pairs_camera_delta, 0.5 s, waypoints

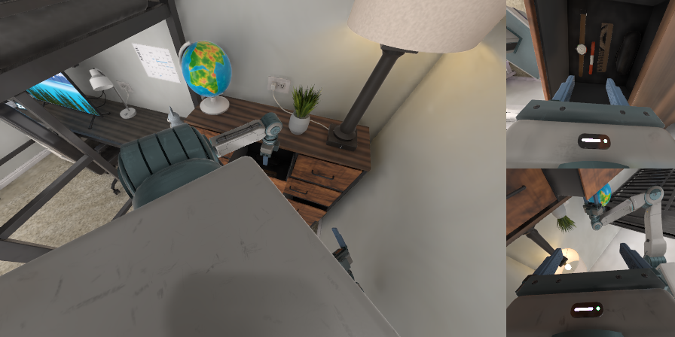R 277 269 651, -40 -91 13, -85 31 -41, 110. L 71 -55 829, 0 56 83, 33 -78 53, 61. Camera 1640, 0 -57 -82

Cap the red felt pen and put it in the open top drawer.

L: position x=+0 y=-11 z=-17 rotation rx=-0.2 ry=+0.0 rz=+0.0 grip=+49
